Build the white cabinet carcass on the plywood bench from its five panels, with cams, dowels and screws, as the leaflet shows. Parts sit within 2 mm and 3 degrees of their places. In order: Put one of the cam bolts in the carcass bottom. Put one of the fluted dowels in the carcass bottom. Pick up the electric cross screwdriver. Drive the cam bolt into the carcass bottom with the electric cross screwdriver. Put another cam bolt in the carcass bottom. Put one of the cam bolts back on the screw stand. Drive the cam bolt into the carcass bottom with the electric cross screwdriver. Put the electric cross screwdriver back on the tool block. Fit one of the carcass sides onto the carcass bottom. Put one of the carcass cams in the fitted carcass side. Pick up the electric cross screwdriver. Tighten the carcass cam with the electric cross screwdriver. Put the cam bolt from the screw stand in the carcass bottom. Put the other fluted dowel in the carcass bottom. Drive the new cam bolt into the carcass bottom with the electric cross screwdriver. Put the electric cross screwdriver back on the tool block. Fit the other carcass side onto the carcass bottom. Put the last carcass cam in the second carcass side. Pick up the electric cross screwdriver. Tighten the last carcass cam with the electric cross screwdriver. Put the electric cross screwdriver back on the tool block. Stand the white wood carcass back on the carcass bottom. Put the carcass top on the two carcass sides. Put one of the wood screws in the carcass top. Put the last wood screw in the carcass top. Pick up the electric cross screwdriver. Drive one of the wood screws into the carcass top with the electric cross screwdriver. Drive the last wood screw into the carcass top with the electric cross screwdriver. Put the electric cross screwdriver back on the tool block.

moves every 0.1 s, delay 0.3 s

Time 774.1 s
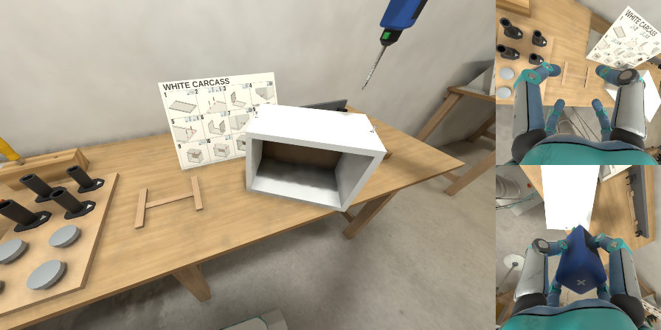C541 R565489340500600509580494559035t500477622i527500622m500525622r479500622e623455294 L409511302509582557511442581070t500541623i542500623m500458623r459500623e364446214 E485542

R500510497i451502452m498451449r546502453 L500498498
R500503498i451502452m498451449r546502453
Ri451502452m498451449r546502453
Ri451502452m498451449r546502453
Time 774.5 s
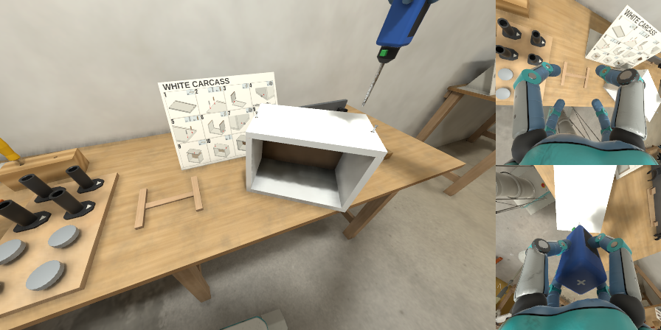C541 R564496337500600500581500558035t500477622i527500622m500525622r479500622e622457296 L410511302509582557512443581070t500541623i542500623m500458623r459500623e364446215 E485542

Ri451502452m498451449r546502453
R504498497i451502452m498451449r546502453
R509500496i451502452m498451449r546502453
R515502496i451502452m498451449r546502453
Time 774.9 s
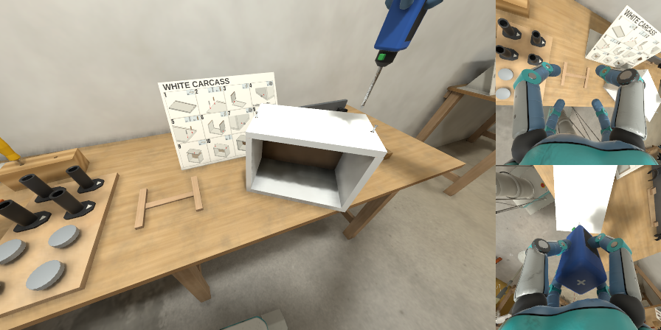C541 R564496338500600501581500558035t500477622i527500622m500525622r479500622e622458295 L409511302509582557512442581070t500541623i542500623m500458623r459500623e364446215 E485542

R519504496500500501500i451502452m498451449r546502453
R520505495i451502452m498451449r546502453
R519504495500500501500i451502452m498451449r546502453
R513504496i451502452m498451449r546502453
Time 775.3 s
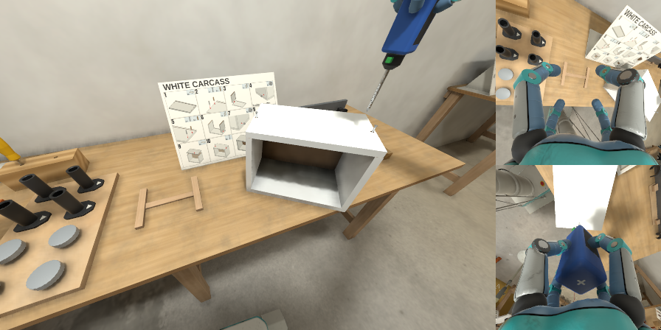C541 R569498337500600500581500558035t500477622i527500622m500525622r479500622e625458293 L409511302509582557512442581070t500541623i542500623m500458623r459500623e364446215 E485542

R506504498i451502452m498451449r546502453 L500499499
R502502499i451502452m498451449r546502453
Ri451502452m498451449r546502453
Ri451502452m498451449r546502453
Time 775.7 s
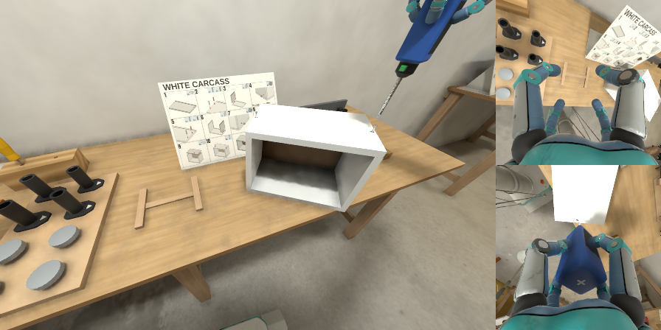C541 R576501335498600500581501558035t500477622i527500622m500525622r479500622e630457288 L409511302509582557512442581070t500541623i542500623m500458623r459500623e364446215 E485542

Ri451502452m498451449r546502453
Ri451502452m498451449r546502453
R499498498i451502452m498451449r546502453
R499498496i451502452m498451449r546502453
R499498495i452502452m498451449r546502453
R499499494i452502452m498451449r546502453
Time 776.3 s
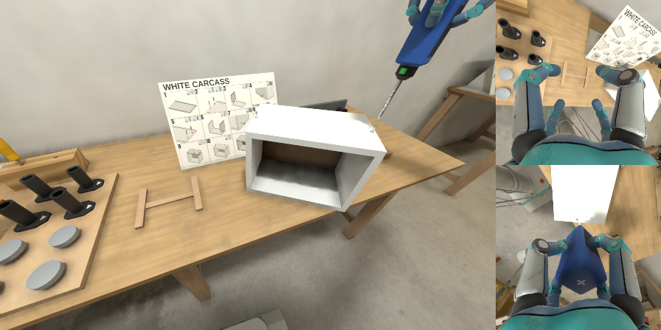C541 R576502335498600500581501558035t500477622i527500622m500525622r479500622e630458287 L409511302509582557512442581070t500541623i542500623m500458623r459500623e364446215 E485542

R499500495i452502452m498451449r546502453
R499500497i452502453m498451449r546502454
R500499499i452502453m498451449r546502454
Ri452502453m498451449r546502454
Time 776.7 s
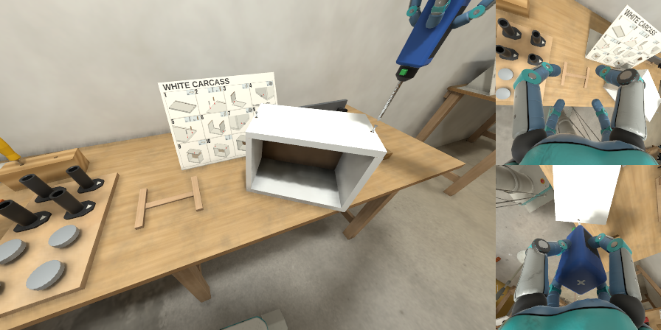C541 R575502334498600500581501558035t500477622i527500622m500525622r479500622e631458287 L409511302509582557512442581070t500541623i542500623m500458623r459500623e364446215 E485542

R500498499i452502452m498451448r546502453
Ri452502452m498451448r546502453
Ri452502453m498451449r546502454
R500499499i452502453m498451449r546502453
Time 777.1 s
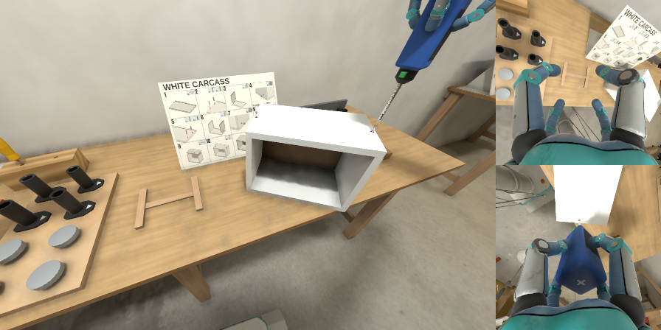C541 R575503333498600500581501558035t500477622i527500622m500525622r479500622e631458286 L409511302509582557512442581070t500541623i542500623m500458623r459500623e364446215 E485542

R500501499i452502453m498451449r546502453
R500502499i452502453m498451449r546502453
R500502499i452502453m498451449r546502453
R500501499i452502453m498451449r546502453
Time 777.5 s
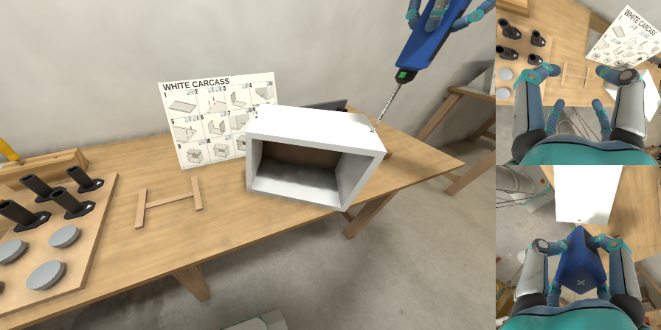C541 R575503333498600500581501558035t500477622i527500622m500525622r479500622e631458286 L409511302509582557512442581070t500541623i542500623m500458623r459500623e364446215 E485542

R500501499i452502453m498451449r546502453
R501501499i452502453m498451449r546502453
R501501499i452502453m498451449r546502453
R500502499t499537472i452502453m498451449r546502453
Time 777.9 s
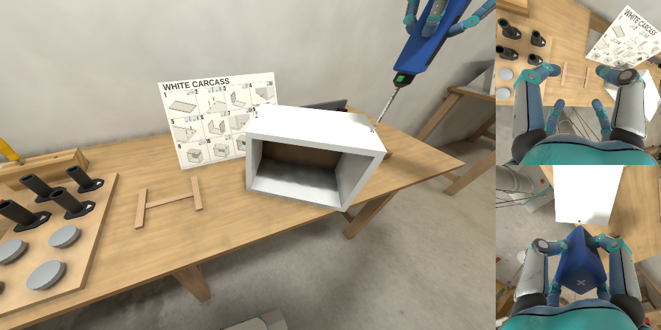C541 R575504334498600500581501558035t500477622i527500622m500525622r479500622e631458287 L409511302509582557512442581070t500541623i542500623m500458623r459500623e364446215 E485542

R500503499i452502453m498451449r546502453
R501504499i452502453m498451449r546502453
R501504500t499537472i452502453m498451449r546502453
Ri452502453m498451449r546502453
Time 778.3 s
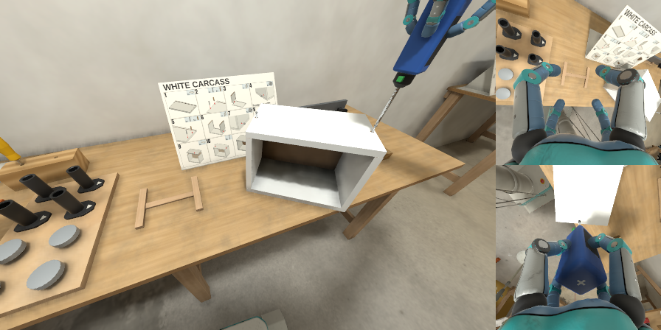C541 R575504334498600500581501558034t500477622i527500622m500525622r479500622e631458287 L409511302509582557512442581070t500541623i542500623m500458623r459500623e364446215 E485542

R500504499i452502453m498451449r546502453
Ri452502453m498451449r546502453
Ri452502453m498451449r546502453
Ri452502453m498451449r546502453
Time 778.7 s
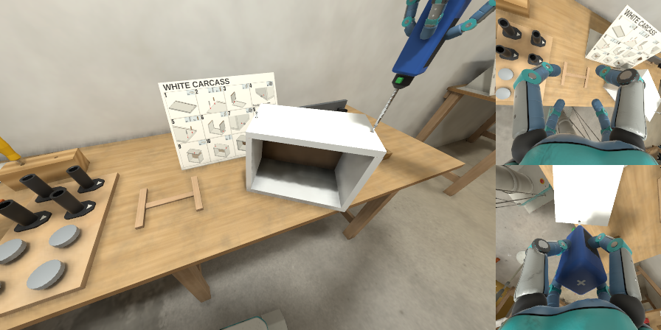C541 R575505334498600501581501559035t500477622i527500622m500525622r479500621e631459287 L409511302509582557512442581070t500541623i542500623m500458623r459500623e364446215 E485542

Ri452502453m498451449r546502453
Ri452502453m498451449r546502453
Ri452502453m498451449r546502453
Ri452502453m498451449r546502453
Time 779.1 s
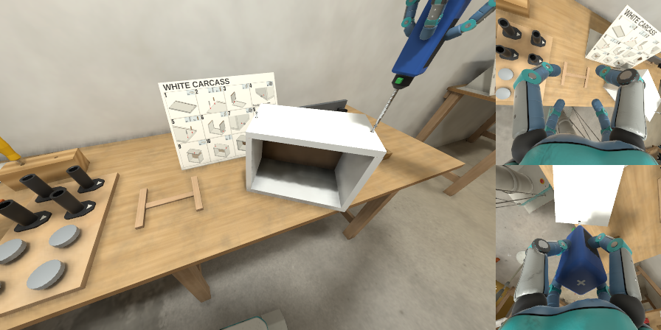C541 R575505334498600501581501559034t500477622i527500622m500525622r479500621e631459287 L409511302509582557512442581070t500541623i542500623m500458623r459500623e364446215 E485542

Ri452502453m498451449r546502453
Ri452502453m498451449r546502453
Ri452502453m498451449r546502453
Rt499536472i452502453m498451449r546502453
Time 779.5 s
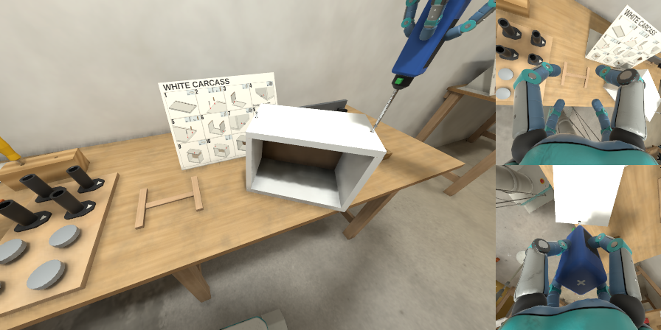C541 R575505334498600501581501559035t500477622i527500622m500525622r479500621e631459287 L409511302509582557512442581070t500541623i542500623m500458623r459500623e364446215 E485542

Rt499536472i452502453m498451449r546502453
Rt499536472i452502453m498451449r546502453
Rt499536472i452502453m498451449r546502453
Rt499536472i452502453m498451449r546502453
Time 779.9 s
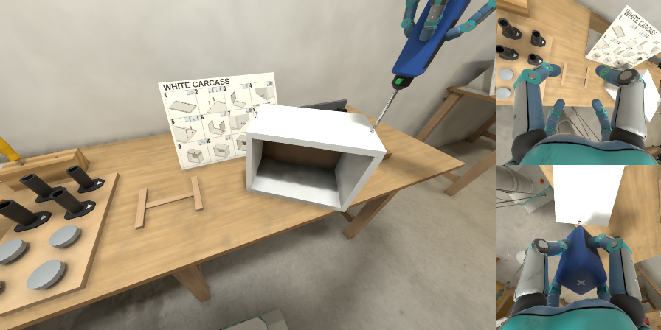C541 R575505334498600501581501559035t500477622i527500622m500525622r479500621e631459287 L409511302509582557512442581070t500541623i542500623m500458623r459500623e364446215 E485542

Rt499536472i452502453m498451449r547502453
Rt499536472i452502453m498451449r547502453
Rt499536472i452502453m498451449r547502453
Rt499536472i452502453m498451449r547502453
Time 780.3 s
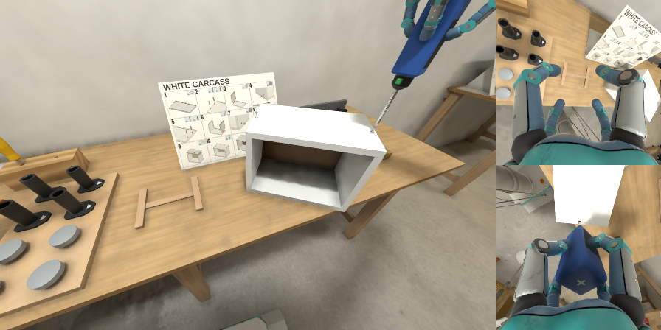C541 R575505334498600500581501559035t500477622i527500622m500525622r479500621e631459287 L409511302509582557512442581070t500541623i542500623m500458623r459500623e364446215 E485542

Rt499536472i452502453m498451449r547502453
Rt499536472i452502453m498451449r547502453
Rt499536472i452502453m498451449r547502453
Rt499536472i452502453m498451449r547502453
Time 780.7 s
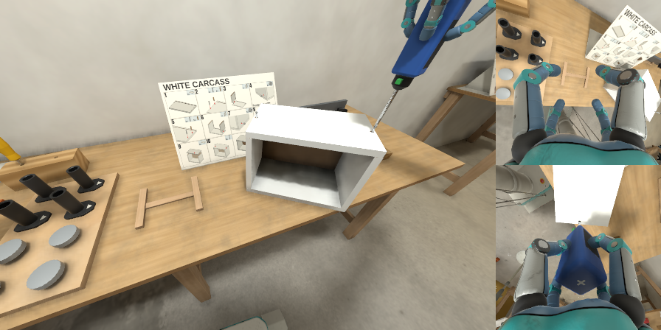C541 R575505334498600500581501559035t500477622i527500622m500525622r479500621e631459287 L409511302509582557512442581070t500541623i542500623m500458623r459500623e364446215 E485542

Rt499536472i452502453m498451449r547502453
Rt499536472i452502453m498451449r547502453
Rt499536472i452502454m498451449r547502453
Rt499536472i452502454m498451449r547502453
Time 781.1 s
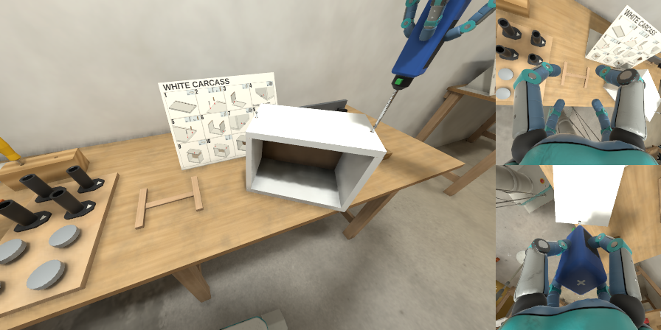C541 R575506334498600500581501559035t500477622i527500622m500525622r479500622e631459287 L409511302509582557512442581070t500541623i542500623m500458623r459500623e364446215 E485542

Rt499536472i452502454m498451449r547502453
Rt499536472i452502454m498451449r547502453
Rt499536472i452502454m498451449r547502453
Rt499536472i452502454m498451449r547502453
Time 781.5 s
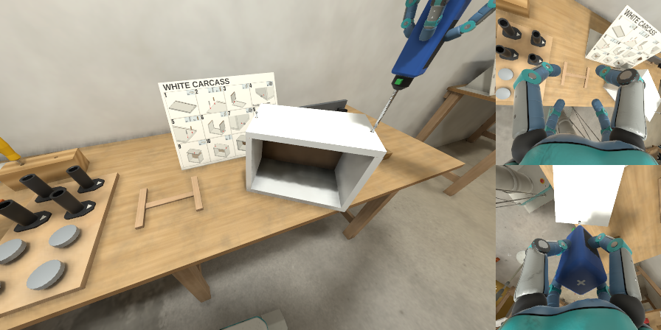C541 R575506334498600500581501559035t500477622i527500622m500525622r479500622e631459287 L409511302509582557512442581070t500541623i542500623m500458623r459500623e364446215 E485542

Rt499536472i452502454m498451449r547502453
Rt499536472i452502454m498451449r547502453
Rt499536472i452502454m498451449r547502453
Rt499536472i452502454m498451449r547502453
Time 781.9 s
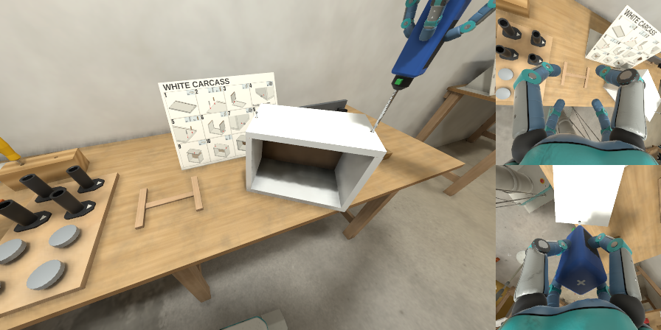C541 R575506334498600500581501559035t500477622i527500622m500525622r479500622e631459287 L409511302509582557512442581070t500541623i542500623m500458623r459500623e364446215 E485542

Rt499536472i452502454m498451449r547502453
Rt499536472i452502454m497451449r547502453
Rt499536472i452502454m497451449r547502453
Rt499536472i452502454m497451449r547502453
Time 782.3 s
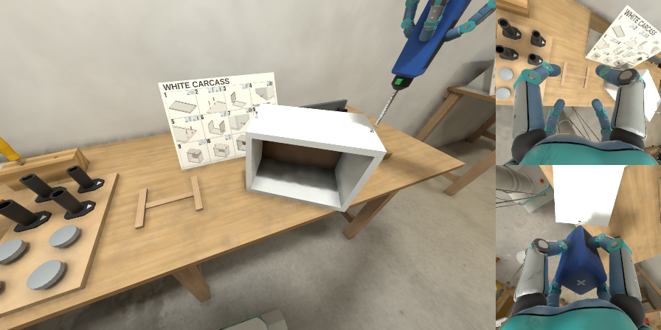C541 R575506334498600500581501559035t500477622i527500622m500525622r479500622e631459287 L409511302509582557512442581070t500541623i542500623m500458623r459500623e364446215 E485542

Rt499536472i452502454m497451449r547502453
Rt499536472i452502454m497451449r547502453
Rt499536472i452502454m497451449r547502453
Rt499536472i452502454m497451449r547502453
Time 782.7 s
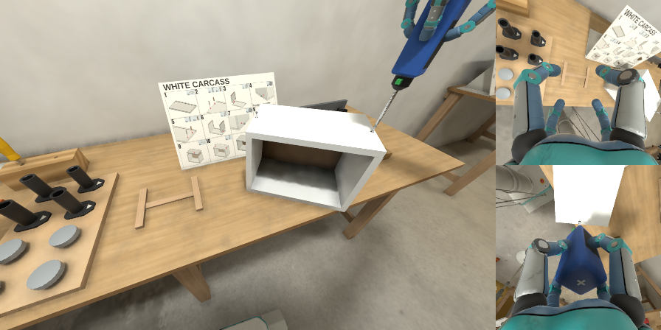C541 R575506334498600500581501559035t500477622i527500622m500525622r479500622e631459287 L409511302509582557512442581070t500541623i542500623m500458623r459500623e364446215 E485542

Rt499536472i452502454m497451449r547502453
Rt499536472i452502454m497451449r547502453
Rt499536472i452502454m497451449r547502453
Rt499536472i452502454m497451449r547502453
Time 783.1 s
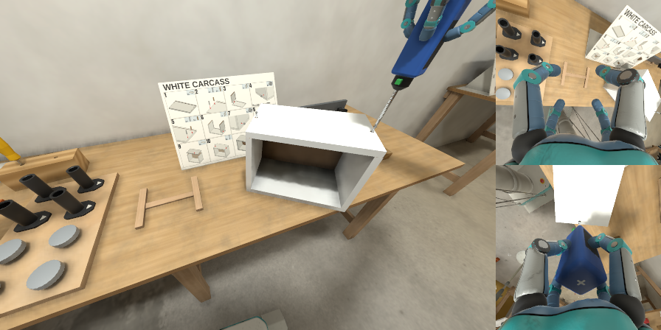C541 R575506334498600500581501559035t500477622i527500622m500525622r479500622e631459287 L409511302509582557512442581070t500541623i542500623m500458623r459500623e364446215 E485542

Rt499536472i452502454m497451449r547502453
Rt499536472i452502454m497451449r547502453
Rt499536472i452502454m497451449r547502453
Rt499536472i452502454m497451449r547502453
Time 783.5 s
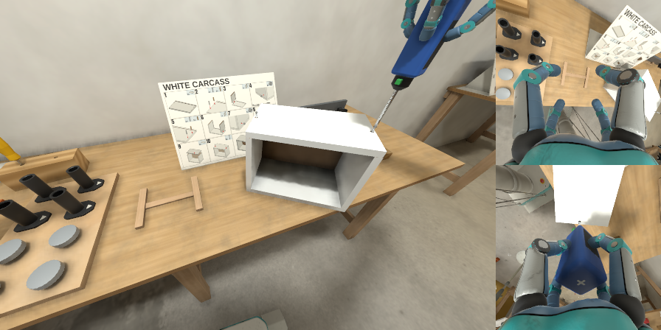C541 R575506334498600500581501559035t500477622i527500622m500525622r479500622e631459287 L409511302509582557512442581070t500541623i542500623m500458623r459500623e364446215 E485542

Rt499536472i452502454m497451449r547502453
Rt499536472i452502454m497451449r547502453
Rt499536472i452502454m497451449r547502453
Rt499536472i452503454m497451449r547502453
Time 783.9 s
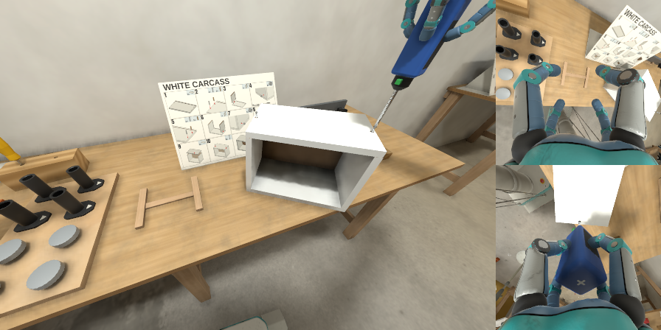C541 R575506334498600500581501559035t500477622i527500622m500525622r479500622e631459287 L409511302509582557512442581070t500541623i542500623m500458623r459500623e364446215 E485542

Rt499536472i452503454m497451449r547502453
Rt499536472i452503454m497451449r547502453
Rt499536472i452503454m497451449r547502453
Rt499536472i452503454m497451449r547502452
